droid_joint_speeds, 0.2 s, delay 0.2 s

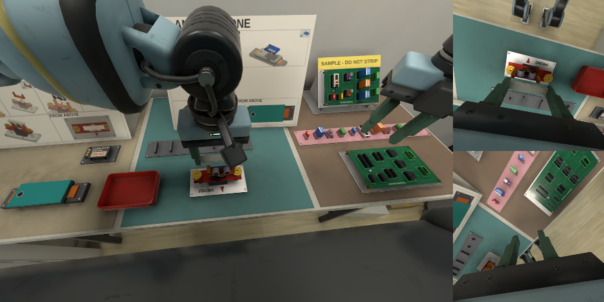R joints 144 72 -86 127 110 -104 97, 380 -324 179, 0 0 -100, -63 -78 0, 38. L joints 139 14 -93 111 -75 86 96, 393 -5 115, 0 1 -100, 0 100 1, 72. Torso joints 320. Base. Camera 212 -8 406, 56 -6 -83, -10 -99 0

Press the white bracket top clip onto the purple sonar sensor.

[0.00, 0.00, 0.00, 0.00, 0.00, 0.00, 0.00, 0.65, 0.00, -0.01, 0.00, -0.01, 0.00, 0.00, 0.00, 0.44, 0.000, 0.000, 0.000, 0.00]
